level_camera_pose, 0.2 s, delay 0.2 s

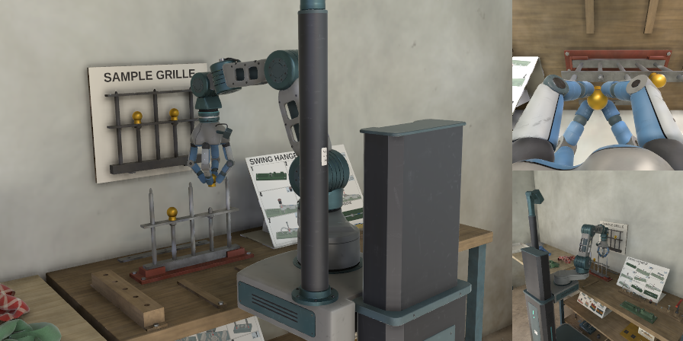R -134 349 1732, 1 100 0, -98 1 18, 22, tips 0 -20 157, 20 0 157, 0 21 157, -21 0 157. Base. Camera 600, 0 19 98, 100 2 0
R466587683501600500402501518022t500500500i500500500m500500500r500500500 B500500500

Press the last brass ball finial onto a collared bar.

R464598683500600500402500518007t500523488i465500477m500465476r536500476
